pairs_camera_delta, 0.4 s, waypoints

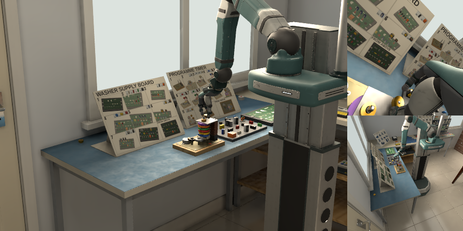R 145 -9 2346, 1 95 30, -49 -26 83, 25, tips 17 18 125, 15 72 125, 7 43 74. Base. Camera 1625, -1 -95 -31

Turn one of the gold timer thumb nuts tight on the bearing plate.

position x=+2 y=+2 z=-5 rotation rx=+0.5 ry=-0.5 rz=-0.2 grip=-16 thumb thumb_x=-1 thumb_y=+15 thumb_z=-3 index index_x=+1 index_y=-13 index_z=-3 middle middle_x=+0 middle_y=+0 middle_z=-1
